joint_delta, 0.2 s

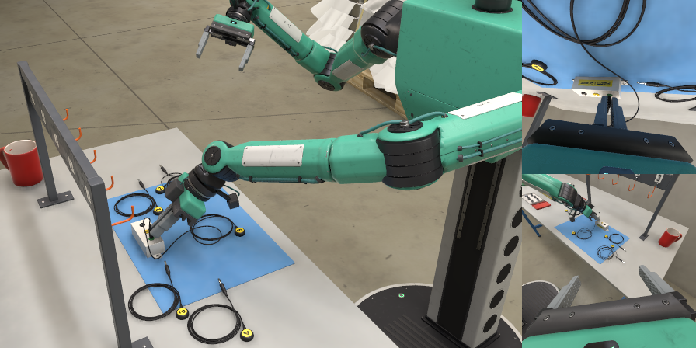R joints -28 48 70 118 -78 89 -49, 367 -572 1094, 70 42 -58, 63 -74 23, 110. L joints 84 -11 -107 55 -127 44 -116, 754 -231 905, 64 -31 -71, 43 90 -1, 7. Torso joints 640. Camera 1150 673 1615, -51 -69 -51, -80 59 0

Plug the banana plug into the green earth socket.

R500499500500500500499500 L502500501501503502498521
